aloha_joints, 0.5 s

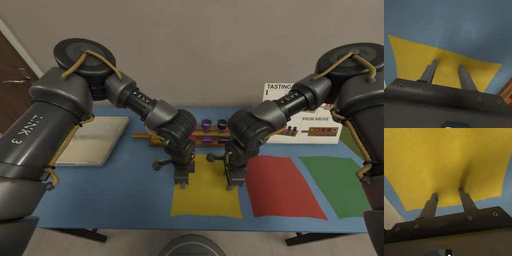R joints 109 16 -119 134 -61 -2 -67, 369 -145 835, 0 0 -100, 100 -1 0, 51. L joints 109 0 -116 122 -58 3 118, 376 35 834, 0 0 -100, 100 -1 0, 51. Torso joints 644. Base. Head 0 43. Camera 133 0 1345, 73 0 -68, 0 -100 0
[1.904, -0.009, -2.025, 2.121, -1.014, 0.059, 2.057, 0.46, 1.899, 0.285, -2.073, 2.345, -1.066, -0.043, -1.162, 0.46, 0.644, 0.000, 0.000, 0.000, 0.001, 0.750]

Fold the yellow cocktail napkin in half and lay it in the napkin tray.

[1.894, -0.007, -2.030, 2.115, -1.011, 0.051, 2.049, 0.44, 1.884, 0.293, -2.078, 2.337, -1.062, -0.056, -1.179, 0.43, 0.644, 0.000, 0.000, -0.001, -0.002, 0.750]
